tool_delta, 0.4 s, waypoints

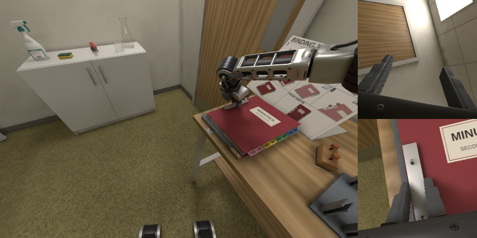R 263 354 459, 48 84 23, 44 -1 -90, 21. L -401 24 208, 39 -62 68, -21 -78 -59, 70. Base. Camera 413, 0 71 71, 100 0 0

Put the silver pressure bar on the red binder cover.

R497501505500500500479 L500500500 B500500500
